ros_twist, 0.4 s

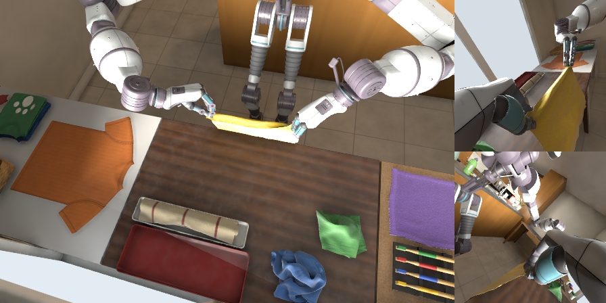R 580 -151 984, -4 47 -88, -45 78 43, 0, tips 20 53 153, 31 66 156, 6 61 155. L 579 163 981, 0 -26 -96, -80 58 -16, 0, tips 21 -48 154, 31 -62 155, 5 -58 153. Base. Camera 1101 118 1812, -42 -17 -89, -26 96 -7

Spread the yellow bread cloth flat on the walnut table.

right_twist: {linear: {x: 0.063, y: 0.000, z: -0.047}, angular: {x: 0.00, y: 0.00, z: 0.00}}
right_gripper: {position: 0.000}
right_thumb: {thumb_x: 0.000, thumb_y: 0.000, thumb_z: 0.000}
right_index: {index_x: 0.000, index_y: 0.000, index_z: 0.000}
right_middle: {middle_x: 0.000, middle_y: 0.000, middle_z: 0.000}
left_twist: {linear: {x: 0.063, y: 0.001, z: -0.049}, angular: {x: 0.00, y: 0.08, z: 0.28}}
left_gripper: {position: 0.000}
left_thumb: {thumb_x: 0.000, thumb_y: 0.000, thumb_z: 0.000}
left_index: {index_x: 0.000, index_y: 0.000, index_z: 0.000}
left_middle: {middle_x: 0.000, middle_y: 0.000, middle_z: 0.000}
cmd_vel: {linear: {x: 0.000, y: 0.000}, angular: {z: 0.000}}
